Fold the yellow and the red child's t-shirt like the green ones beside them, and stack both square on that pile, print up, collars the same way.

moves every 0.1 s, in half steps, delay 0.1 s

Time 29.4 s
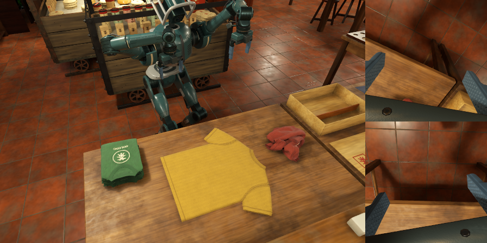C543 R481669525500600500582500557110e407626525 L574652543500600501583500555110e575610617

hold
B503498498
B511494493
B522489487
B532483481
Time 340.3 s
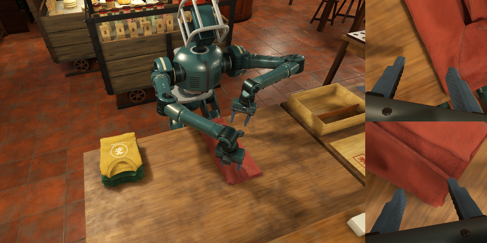C543 R548709400521597511586487451055e478653442 L569705462486599494408489537055e638648511

R486500491508534494495 L539496458494530504495
R490500492508534494500 L530498455494528504500
R496500494508532494500 L524500455494528504500
R499500497508524494500 L518500453492528504500
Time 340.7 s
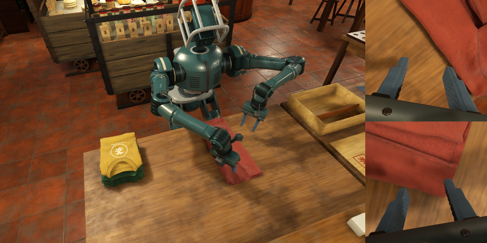C543 R546709399528596510570487429050e472654441 L577704453480598494419487557050e639652511

R501500496508518496500 L515502450490526505497
R501500496507516498500 L510502446487524506500e491508484
R501502496507516498496 L508504446487522506500e487508481
R502502494508516496500 L507506441490524505500e483512475
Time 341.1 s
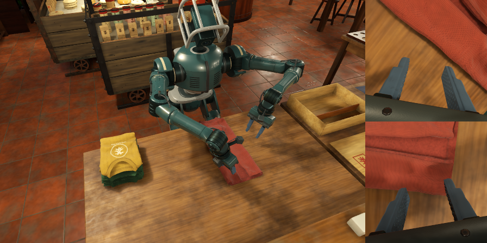C543 R546709398532594511557490418049e472655441 L580705440474596490433490574047e637654508

R502502494508516496496 L504508438490524505500
R502500494507516498500 L501508435489524507500
R501502496509518499500 L498510432487524506497
R504502495509516497500 L496512429488522504500
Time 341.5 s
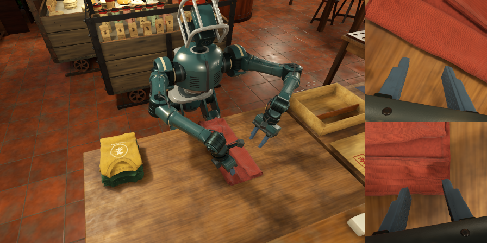C543 R546709397535593512547494412045e472655441 L581706428468594489447492584047e631658500

R504504495508516496500 L494512429490522505500
R502504494507516498500 L489512431489522507500
R502502494507514498497 L488512435490520505500
R501502496505510497500 L491510446491516503500
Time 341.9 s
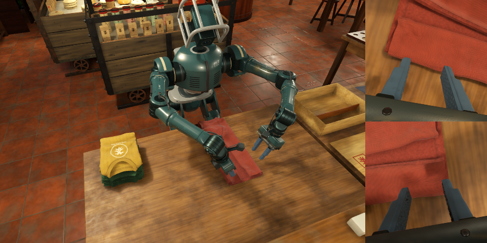C543 R547710395539591514535499406042e472657441 L579709411461591488463497593044e619662490

R503502499503508499500 L492508461493512502497
L497504478496506501497
hold
L500500500
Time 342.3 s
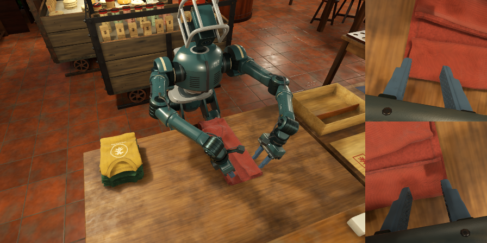C543 R547710395540591513532500405042e472657441 L578710406460591487469500595041e614663487

hold
hold
hold
R502504494 L501502496501500503500
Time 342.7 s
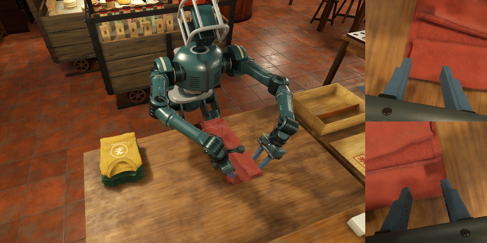C543 R547710395540591513532500405042e472657441 L578711406460591487469500595041e614663487

R507508492503500499500 L503506491
R513512487504500499500 L503512486
R511514485 L505516485502500501500
R511518487504500499500 L505518485503500503500
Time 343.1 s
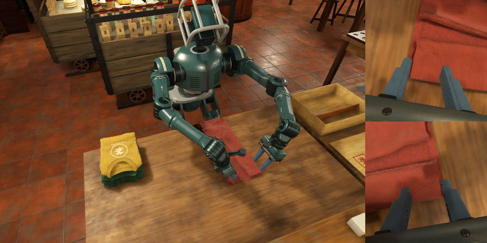C543 R549713392540590515532502405042e478659441 L579713403458590488469498595041e609664484

R510520489 L504518489503500503500
R508522494 L501520492
R505520497500500500500 L499522496
R501522498 L501522498
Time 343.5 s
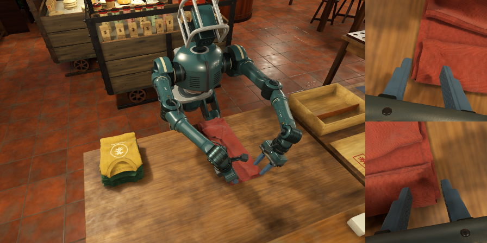C543 R551717391540590517532503405042e484663442 L579717401457590489469496595041e604667482

R503522499 L501522498
R503522499 L501520498
R500520500 L500520500
R500516500 L500516500
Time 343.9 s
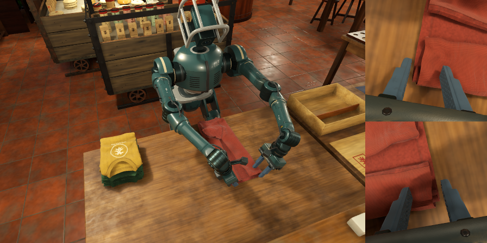C543 R551721391540590517532504405042e485666442 L579721401457590489469497595041e604669482

R500512500 L500512500
hold
hold
hold
R500504500 L501504498
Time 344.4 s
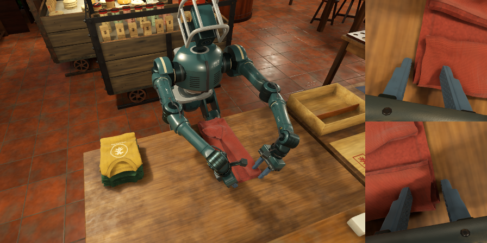C543 R551723391540590517532503405042e485666443 L579723401457590489469497595041e603670482

R500506500 L501506498
L500506500
hold
hold
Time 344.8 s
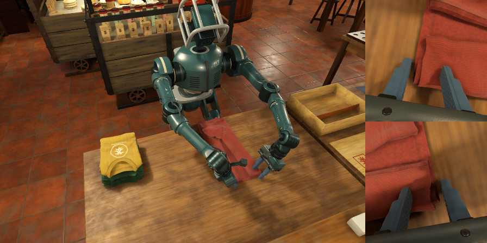C543 R551723391541590517532503405042e485666443 L579723401457590489469497595041e603670482

hold
R501504498500500500496 L500504500500500500496
hold
R500504500
hold
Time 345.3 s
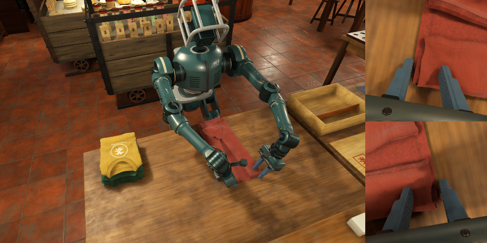C543 R551723391541590517532504405038e485667443 L579723401457590489469496595037e603670482

R500504500500500500495 L501506498500498500495
hold
L500504500
hold
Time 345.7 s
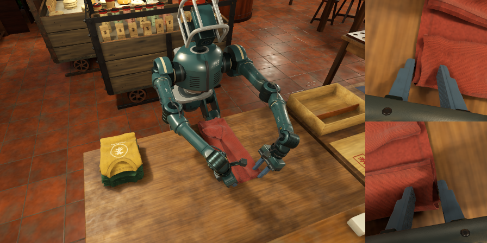C543 R551723391541590517532504405033e485667443 L579723401457590489468496595033e604670482

R500504500500500500495 L500506500500500500496
hold
R499504502500500500495 L499506502500500500495
hold
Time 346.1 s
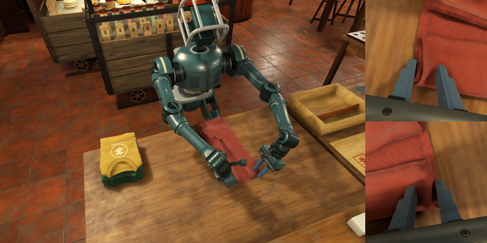C543 R551723392541590517532504405023e484666442 L579723402457589489468496595024e604670482

R499504502499500502495 L499506502501500498495
R499504504 L499506504
R499504504500500500495 L501506504500500500495
R498504506 L500506506
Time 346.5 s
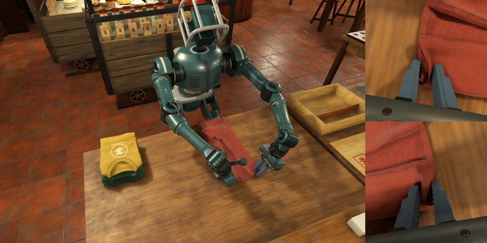C543 R551723392540590517532504405015e482666442 L578723402457590489468496595015e606670483

R496504505500500500496 L498506506500500500496
R498504506 L497506508
R498504506500500500497 L497506508501500498497
R497504508 L499506508
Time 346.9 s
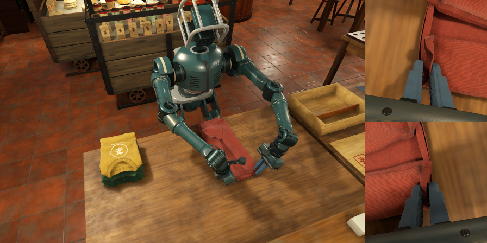C543 R551723394541590517532503405007e480666441 L578723403457590489469497595009e609670484

R496504507499500502497 L499506508502500501497
R496504507 L497506509
R496504507 L497506508
hold
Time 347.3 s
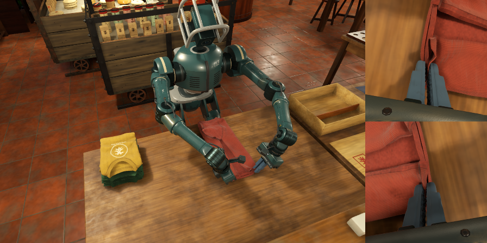C543 R550723395541590517532503405005e477665441 L577723405457590489468497595006e611670485

L499506502501500498497
R500504500502500501505
L499506502
L499506502502500501505
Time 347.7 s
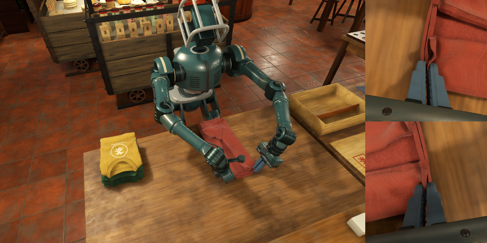C543 R550723395541590517532504405005e477665441 L577723405457590489468497595005e611670486

hold
hold
R499498502498500499500 L499500502500500500500
R499492502 L499494504498500499500
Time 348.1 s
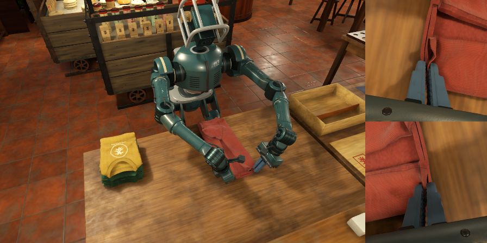C543 R550723396541590517532504405005e476665441 L577723405457590489468496595005e611670486

R499484504496500499500 L499484504496500499500
R499476504494500498500 L499476504494500498500
R499470504494500498500 L499470504494500498500
R499470504494500498500 L498470506494500498500
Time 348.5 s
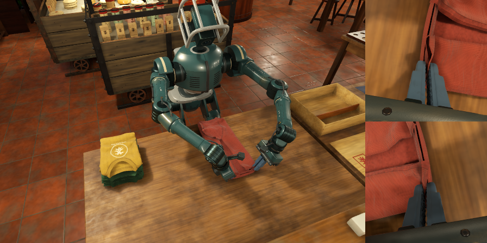C543 R549718396542590514532500405005e472662441 L577718406458590486468500595005e615668488

R498470506494500498500 L500472506494500498500
R498472506494500498500 L498474506494500498500
R499480504496500499500 L499478504
R499486502 L499484502498500499500
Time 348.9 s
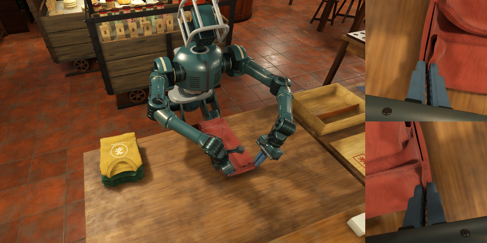C543 R549713398543590510532496405005e468658441 L577713407459590483469504595005e618665489

R500492500498500499500 L500492500
hold
hold
hold
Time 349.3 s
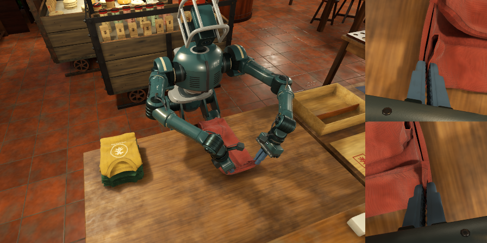C543 R549711398543590509532495405005e468657441 L577712407460590482468505595005e619664490

R498490506498500499500 L498490506498500499500
R496480511496500499500 L496478511496500499500
R492466516494500498500e473472504 L496466518492500497500
R490460522494500498500 L493462521492500497500e527476522
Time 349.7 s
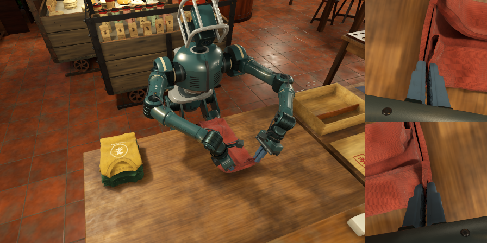C543 R548706400544590507532491406005e464654441 L576706410461589479468509595005e622662492

R491458527492500497500 L492460525492500497500e525470521
R490460528491500497500 L490460528492500497500
R489466532492500497500 L489466532492500497500
R489468534494500498500 L489468532494500498500
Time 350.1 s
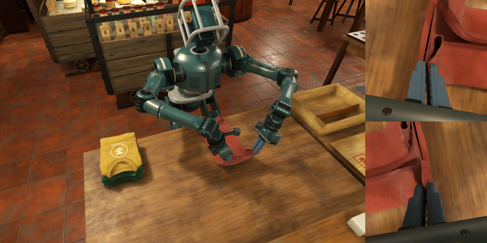C543 R546699406546589502531486406005e456648443 L574699416462589474469514594005e627657497

R489472534494500498500 L489472534494500498500
R489476534494500498500 L489474534494500498500
R489480534496500499500 L489480534496500499500
R489482532496500499500 L489482532496500499500
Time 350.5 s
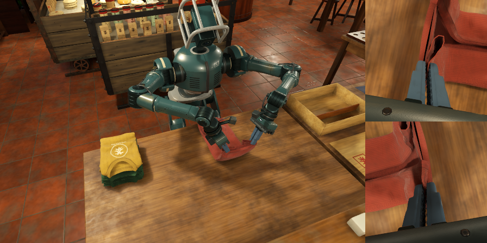C543 R544693413547588498531482407005e449645445 L572693423463588470469518593005e632654502

R491488527496500499500 L491488527496500499500
R492494518 L492494518
R494498511 L495498509
hold
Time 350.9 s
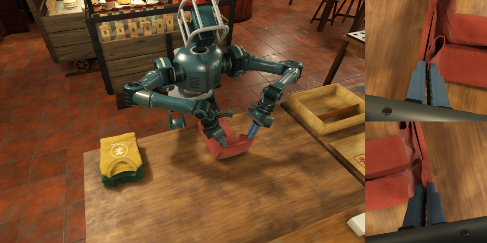C543 R542692418547588497531480407005e445643447 L570692427464588469469520593005e634653504

hold
hold
B497500500
B486500500
R500500500498500499500 B471500500
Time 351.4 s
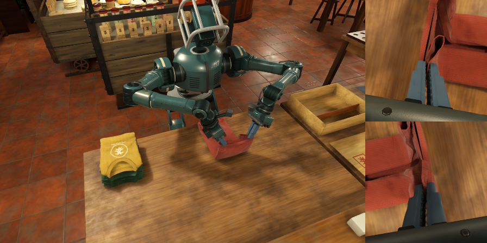C543 R541692419547588497531480407005e445643449 L569692429464588469469520593005e633653506

R501496504 L499496504498500499500 B457500500
R499496504 B448500501
B443500501
B446500500
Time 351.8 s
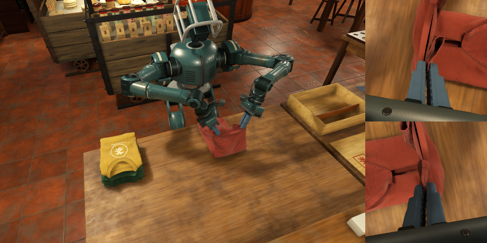C543 R534691443548588496531479407005e438643469 L562692453464588469469520593005e626653527

B453500500
B464500500
B478500500
hold
